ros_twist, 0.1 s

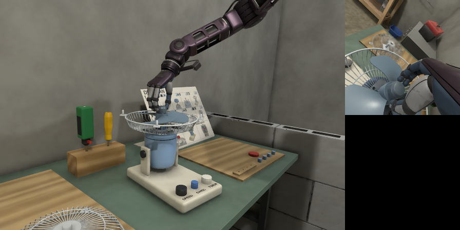R 446 -192 242, 0 -2 -100, 25 97 -2, 35, tips 13 15 104, 20 63 105, 5 63 105, -8 34 55, -18 33 49. Base. Camera 92 446 363, 43 -88 -20, -89 -45 4

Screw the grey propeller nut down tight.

twist: {linear: {x: -0.003, y: -0.001, z: 0.005}, angular: {x: 0.01, y: 0.04, z: 1.85}}
gripper: {position: 0.035}
thumb: {thumb_x: 0.000, thumb_y: 0.000, thumb_z: 0.000}
index: {index_x: 0.000, index_y: 0.000, index_z: 0.000}
middle: {middle_x: 0.000, middle_y: 0.000, middle_z: 0.000}
ring: {ring_x: 0.000, ring_y: 0.000, ring_z: 0.000}
little: {little_x: 0.009, little_y: 0.000, little_z: 0.009}
cmd_vel: {linear: {x: 0.000, y: 0.000}, angular: {z: 0.00}}
